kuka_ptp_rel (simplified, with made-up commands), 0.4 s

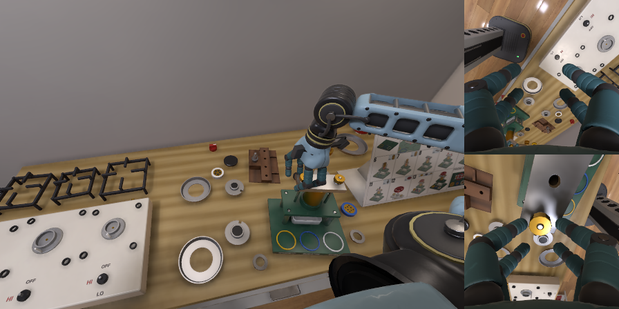R joints 63 101 -65 132 -84 82 43, 330 -357 231, 2 8 -100, -98 21 0, 33, tips 19 -24 131, 19 24 131, -19 24 131, -19 -24 131. L joints 115 70 -75 130 -57 113 87, 303 240 424, 0 0 -100, 94 33 0, 49, tips 19 33 131, 19 -33 131, -19 -33 131, -19 33 131. Torso joints 792. Base. Head -29 46. Camera 123 -39 668, 61 -33 -72, -48 -88 0

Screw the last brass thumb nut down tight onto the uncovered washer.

R: PTP_REL {A1 -1.25, A2 0.03, A3 1.25, A4 -0.14, A5 1.03, A6 3.39, A7 -44.07}
R: GRIP(32.3)
L: GRIP(49.8)
